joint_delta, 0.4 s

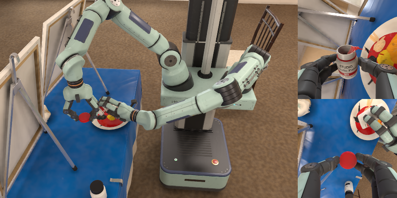R joints 78 23 59 93 -65 85 -140, 464 -584 195, 0 0 -100, -27 96 1, 40, tips 0 -32 176, 15 31 178, -15 31 178. L joints -28 90 36 77 60 36 -136, 298 -540 102, -41 -90 -13, -25 26 -93, 52, tips 0 38 176, 15 -36 178, -15 -37 178. Torso joints 418. Camera 1223 -240 969, -75 -6 -65, -7 100 0

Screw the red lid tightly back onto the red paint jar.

R500500500500500500500485t500519494i500485496m500484495 L435461409476483548725486t500480495i500516496m500516496
